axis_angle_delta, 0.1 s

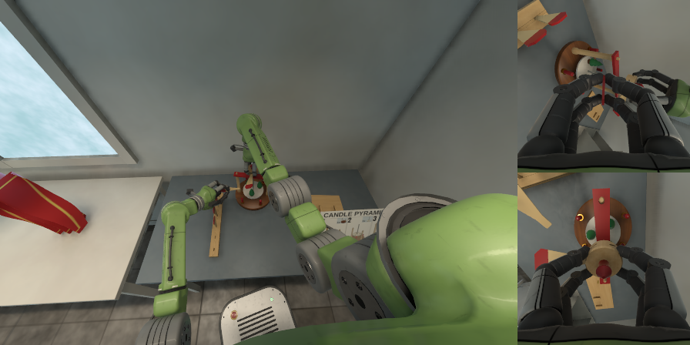R 626 -162 231, 1 -2 -100, 90 -44 1, 34, tips 18 -26 145, 18 25 145, -18 25 146, -18 -24 145. L 563 -9 214, 55 -66 -51, 37 -37 86, 0, tips 18 7 146, 18 -7 146, -18 -7 146, -18 6 146. Base. Camera 106 -24 862, 60 -20 -78, -31 -95 0

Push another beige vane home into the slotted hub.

right position: 0.0 0.0 0.0; gripper: 1.9; thumb: 0.0 2.4 -0.9; index: 0.3 -3.4 -1.7; middle: 0.3 -3.5 -1.5; ring: 0.3 3.5 -1.8
left position: 4.0 -0.9 1.5; rotation: -0.88 0.36 0.30 15.2; thumb: 0.0 -1.3 -0.7; index: 0.0 2.0 -1.1; middle: 0.0 2.0 -1.1; ring: 0.0 -2.0 -1.1
base: 0.0 0.0 0.0
